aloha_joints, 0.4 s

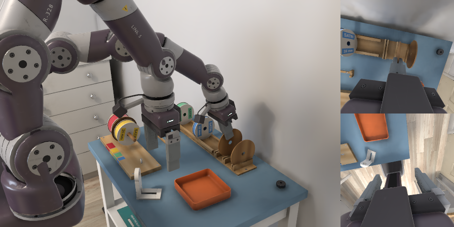R joints -10 0 22 124 0 34 10, 330 -142 243, 0 0 -100, 0 -100 0, 94. L joints -17 65 9 51 -10 37 25, 655 26 115, 32 1 -95, 1 -100 0, 2. Torso joints 737. Base. Camera 30 -762 681, 42 80 -44, 87 -49 -5
[-0.303, 1.139, 0.150, 0.898, -0.166, 0.653, 0.430, 0.03, -0.174, -0.002, 0.388, 2.163, -0.001, 0.593, 0.175, 1.00, 0.737, 0.000, 0.000, 0.000]

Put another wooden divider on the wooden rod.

[-0.283, 0.829, 0.283, 1.242, -0.101, 0.617, 0.369, 0.00, -0.174, -0.001, 0.388, 2.162, -0.002, 0.593, 0.176, 1.00, 0.737, 0.000, 0.000, 0.000]
